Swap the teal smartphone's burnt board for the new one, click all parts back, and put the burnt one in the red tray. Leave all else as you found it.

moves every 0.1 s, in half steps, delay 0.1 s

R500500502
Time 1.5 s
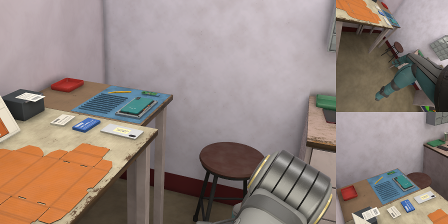C523 R531601353500600500506500600080t513490603i518589604m503590605e489581268

B501499501
B503497503
B506494506
R502500502 B510490509
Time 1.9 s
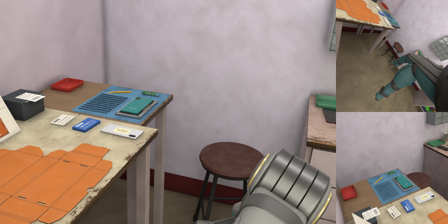C523 R531600354500600500505500600080t513490603i518589604m503590605e490581268

B513486512
B516483515
B520480518
B523477521
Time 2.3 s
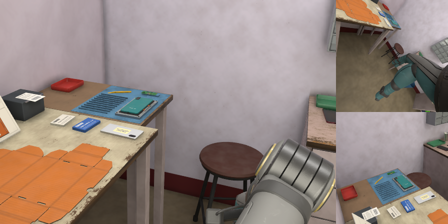C523 R533600360500600500501500600080t513490603i518589604m503590605e494581273

B526473524
B529470527
B533468530
B535465532
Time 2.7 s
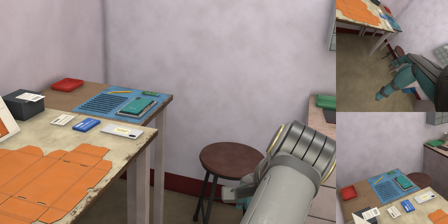C523 R538600374500600500495500600080t513490603i518589604m503590605e504581283

B538462534
B540460537
B543458539
B545456541
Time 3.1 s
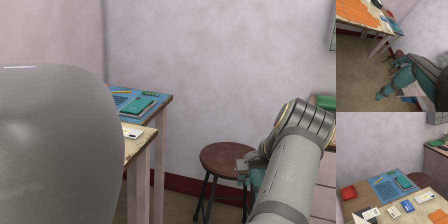C523 R542600393500600500485500599080t513490603i518589604m503590605e517581298

B548453543
B550451545
B552450547
B553448548
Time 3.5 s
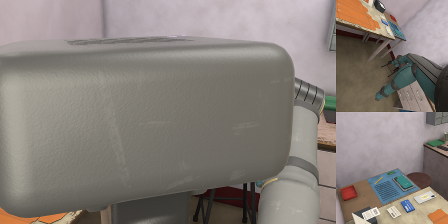C523 R545600417500600500473500596080t513490603i518589604m503590605e531581320

B555447549
B556446550
B558445552
B558444553
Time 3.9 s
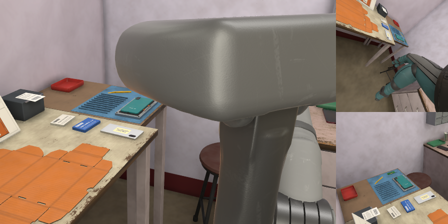C523 R545600444500600500460500592080t513490603i518589604m503590605e544581346

B559443553
B559443553
B560443553
B559443553
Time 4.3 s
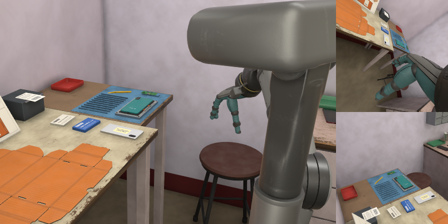C523 R540600473500600500447500585080t513490603i518589604m503590605e554581376

B559443553
B559444553
B559444553
B558445552
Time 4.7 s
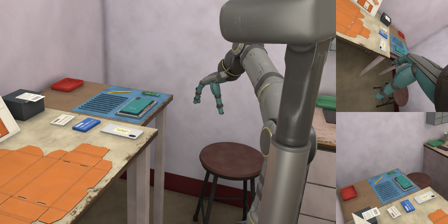C523 R533600498500600500436500577080t513490603i518589604m503590605e560581407

B556446551
B555447549
B553448548
B552449547
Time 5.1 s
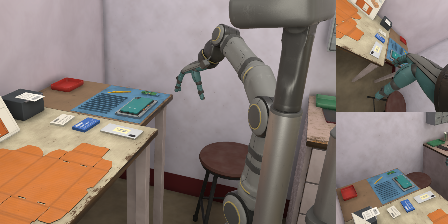C523 R519600527500600500425500566080t513490603i518589604m503590605e560581438

B550451546
B549453544
B546455541
B544457539
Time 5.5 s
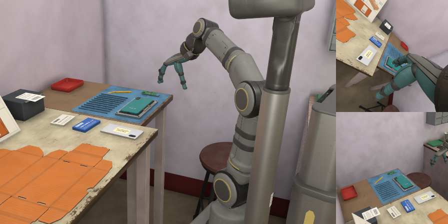C523 R505600548500600500417500556080t513490603i518589604m503590605e557581465

B541460537
B539462536
B536465533
B533467530
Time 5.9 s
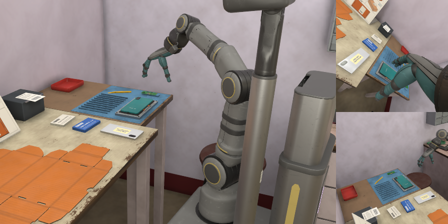C523 R492600563500600500412500547080t513490603i518589604m503590605e552581487

B529470527
B526473525
B524476522
B521479519
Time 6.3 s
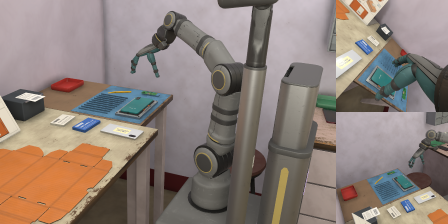C523 R481601574500600500409500541080t513490603i518589604m503590605e547581503

B517482516
B513486513
B510489510
B507493507
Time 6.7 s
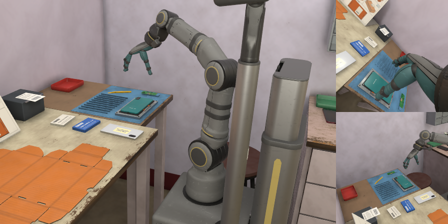C523 R475601580500600500407500537080t513490603i518589604m503590605e543581513

B504496503
hold
hold
hold
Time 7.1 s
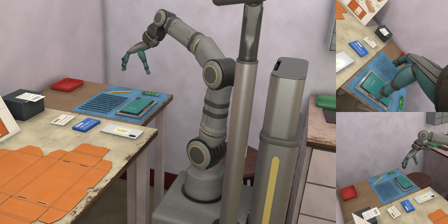C523 R473601581500600500407500536080t513490603i518589604m503590605e542581515

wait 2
R498488500e500488500
R498472500e500472500
R498450502e498454500
R500438502e498444502
R500432502e498440502
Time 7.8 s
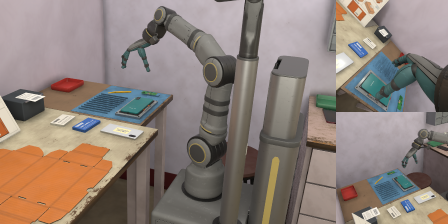C523 R473597581500600500407500536080t513490603i518589604m503590605e542578515

R500438500e500440500
R498452500e502444498
hold
hold
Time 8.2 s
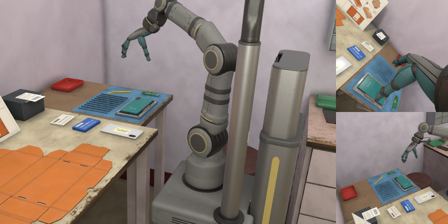C523 R474587581500600500407500536080t513490603i518589604m503590605e542569515

hold
hold
hold
B502494500
B505480500
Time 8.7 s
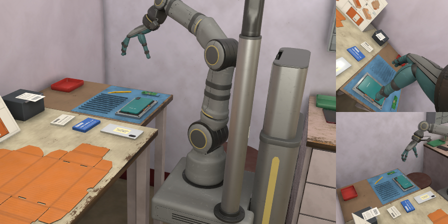C523 R473586581500600500407500536080t513490603i518589604m503590605e542567515

B508464500
B510454500
B510453500
B508462500
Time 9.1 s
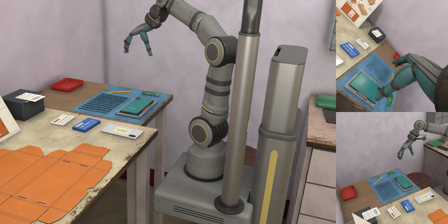C523 R475586593500600500407500536080t513490603i518589604m503590605e544567527

B505478500
R499498496
hold
hold
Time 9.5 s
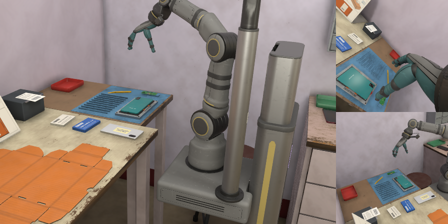C523 R477586604500600500407500536080t513490603i518589604m503590605e545567538

hold
hold
hold
R497512497
R493528489
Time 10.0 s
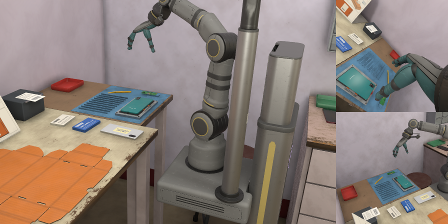C523 R477586603500600500407500536080t513490603i518589604m503590605e545567538

R488556476
R484582465500498500500
R480604455
R479614449
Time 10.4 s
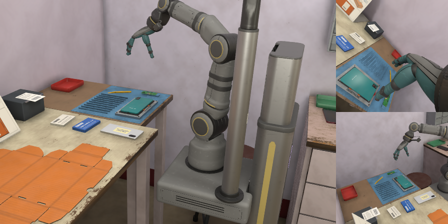C523 R476592600500600500407500536080t513490603i518589604m503590605e548567535

R476620448500498500500
R476620448
R476620448500498500500
R479618449
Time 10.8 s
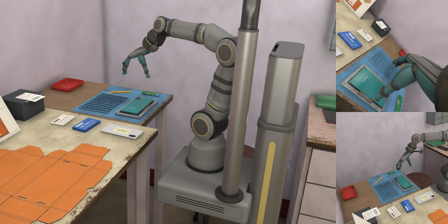C523 R473608593500600500406500535080t513490603i518589604m503590605e553568531

R483606461
R488590474
R493566487
R497546497
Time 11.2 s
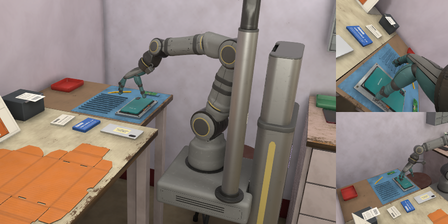C523 R469628586500600500406500534080t513490603i518589604m503590605e554569530

R500528500
hold
hold
hold
